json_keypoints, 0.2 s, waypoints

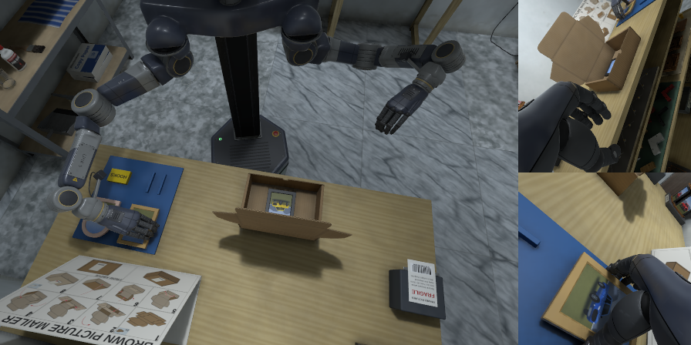R 573 -388 825, 8 -2 -100, 28 96 0, 96, tips 15 -12 123, 21 106 124, 4 103 125, -13 102 121, -28 99 105. L 358 462 961, 28 -14 -95, -45 86 -25, 36, tips 15 -21 124, 21 -72 126, 4 -72 125, -13 -73 121, -27 -75 109. Base. Camera 782 19 1668, -39 2 -92, 10 99 -2
{"right": {"points": [562.9, -385.3, 944.4, 556.5, -443.7, 824.7, 589.5, -332.5, 824.9], "thumb": [15.2, -12.1, 123.0], "index": [21.3, 106.1, 124.0], "middle": [3.7, 103.3, 125.1], "ring": [-12.9, 102.3, 121.3], "little": [-28.1, 99.2, 105.1]}, "left": {"points": [325.2, 478.6, 1075.6, 345.7, 486.2, 954.3, 370.8, 437.8, 968.5], "thumb": [14.6, -21.0, 124.2], "index": [20.9, -72.5, 125.8], "middle": [4.2, -72.2, 125.4], "ring": [-13.0, -72.9, 121.3], "little": [-27.2, -75.1, 108.9]}, "base": [0.0, 0.0, 0.000]}

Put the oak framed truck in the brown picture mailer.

{"right": {"points": [562.9, -385.2, 944.5, 558.1, -438.2, 824.9, 587.9, -337.8, 825.0], "thumb": [15.2, -13.2, 123.0], "index": [21.3, 105.1, 124.0], "middle": [3.7, 102.3, 125.1], "ring": [-11.9, 102.3, 121.3], "little": [-28.0, 97.1, 106.3]}, "left": {"points": [325.4, 478.5, 1075.5, 345.8, 486.1, 954.2, 371.0, 437.7, 968.5], "thumb": [14.6, -20.9, 124.2], "index": [20.9, -72.5, 125.7], "middle": [4.3, -72.3, 125.3], "little": [-27.3, -74.6, 108.9]}, "base": [0.0, 0.1, 0.000]}
